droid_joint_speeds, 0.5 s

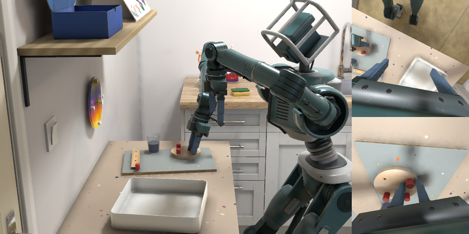R joints 117 31 -126 119 -97 56 -104, 439 -107 47, 30 6 -95, -20 98 0, 28. L joints 127 41 -97 101 -59 101 -118, 404 166 277, 0 0 -100, 0 100 0, 110. Torso joints 355. Base. Camera 778 1783 766, -14 -95 -29, -99 15 -2

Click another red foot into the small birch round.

[-0.03, -0.06, 0.13, -0.32, 0.67, 0.28, -0.52, 0.74, 0.00, 0.00, 0.00, 0.00, 0.00, 0.00, 0.00, 0.00, 0.000, 0.000, 0.000, 0.000]
